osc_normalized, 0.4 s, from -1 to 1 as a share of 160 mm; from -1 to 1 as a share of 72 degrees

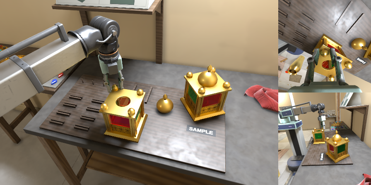R 341 646 173, 0 0 -100, 82 58 0, 34. Camera 628 131 659, -26 70 -67, 95 30 -6

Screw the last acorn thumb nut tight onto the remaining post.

[0.000, 0.000, 0.000, 0.004, -0.003, 0.663, 0.29]
